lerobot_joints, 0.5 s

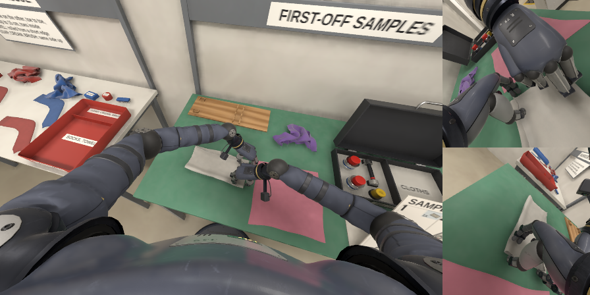R joints 25 40 -64 108 54 -49 -23, 369 -61 869, 0 0 -100, 24 97 0, 36, tips 15 22 125, 24 72 126, 6 72 125, -10 41 66, -21 39 60. L joints 58 9 -92 64 98 -47 -63, 472 -79 865, 0 0 -100, 24 97 0, 36, tips 16 -21 124, 24 -72 125, 6 -72 125, -10 -40 66, -21 -39 59. Torso joints 848. Base. Head 6 57. Camera 119 7 1545, 54 5 -84, 10 -100 0
{"right_j1.pos": 25.1, "right_j2.pos": 39.9, "right_j3.pos": -64.0, "right_j4.pos": 107.8, "right_j5.pos": 53.6, "right_j6.pos": -48.8, "right_j7.pos": -23.0, "right_grip.pos": 37, "right_thumb_x.pos": 15.3, "right_thumb_y.pos": 21.6, "right_thumb_z.pos": 124.7, "right_index_x.pos": 24.0, "right_index_y.pos": 71.9, "right_index_z.pos": 125.6, "right_middle_x.pos": 6.2, "right_middle_y.pos": 72.3, "right_middle_z.pos": 125.3, "right_ring_x.pos": -9.9, "right_ring_y.pos": 40.5, "right_ring_z.pos": 65.8, "right_little_x.pos": -21.0, "right_little_y.pos": 39.1, "right_little_z.pos": 59.5, "left_j1.pos": 57.8, "left_j2.pos": 9.4, "left_j3.pos": -91.7, "left_j4.pos": 63.6, "left_j5.pos": 98.0, "left_j6.pos": -47.4, "left_j7.pos": -62.9, "left_grip.pos": 37, "left_thumb_x.pos": 15.7, "left_thumb_y.pos": -21.0, "left_thumb_z.pos": 124.5, "left_index_x.pos": 23.9, "left_index_y.pos": -71.6, "left_index_z.pos": 125.2, "left_middle_x.pos": 6.1, "left_middle_y.pos": -72.0, "left_middle_z.pos": 125.2, "left_ring_x.pos": -10.1, "left_ring_y.pos": -40.1, "left_ring_z.pos": 66.1, "left_little_x.pos": -21.1, "left_little_y.pos": -39.4, "left_little_z.pos": 59.4, "t1.pos": 847.7, "forward.pos": 0.0, "left.pos": 0.0, "turn_left.pos": 0.0, "pan.pos": 5.7, "tilt.pos": 57.2}

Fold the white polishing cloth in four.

{"right_j1.pos": 25.1, "right_j2.pos": 39.7, "right_j3.pos": -64.1, "right_j4.pos": 107.3, "right_j5.pos": 53.8, "right_j6.pos": -48.6, "right_j7.pos": -23.4, "right_grip.pos": 37, "right_thumb_x.pos": 15.1, "right_thumb_y.pos": 20.9, "right_thumb_z.pos": 124.3, "right_index_x.pos": 24.0, "right_index_y.pos": 71.8, "right_index_z.pos": 125.6, "right_middle_x.pos": 6.2, "right_middle_y.pos": 71.9, "right_middle_z.pos": 125.2, "right_ring_x.pos": -9.9, "right_ring_y.pos": 40.6, "right_ring_z.pos": 65.6, "right_little_x.pos": -21.6, "right_little_y.pos": 38.9, "right_little_z.pos": 59.5, "left_j1.pos": 57.4, "left_j2.pos": 9.4, "left_j3.pos": -91.6, "left_j4.pos": 63.2, "left_j5.pos": 98.3, "left_j6.pos": -47.5, "left_j7.pos": -63.7, "left_grip.pos": 36, "left_thumb_x.pos": 14.2, "left_thumb_y.pos": -22.5, "left_thumb_z.pos": 124.7, "left_index_x.pos": 23.8, "left_index_y.pos": -71.5, "left_index_z.pos": 125.2, "left_middle_x.pos": 6.1, "left_middle_y.pos": -72.4, "left_middle_z.pos": 125.1, "left_ring_x.pos": -10.0, "left_ring_y.pos": -40.4, "left_ring_z.pos": 65.4, "left_little_x.pos": -20.8, "left_little_y.pos": -39.5, "left_little_z.pos": 59.5, "t1.pos": 847.4, "forward.pos": -0.1, "left.pos": 0.0, "turn_left.pos": 0.0, "pan.pos": 5.9, "tilt.pos": 57.2}
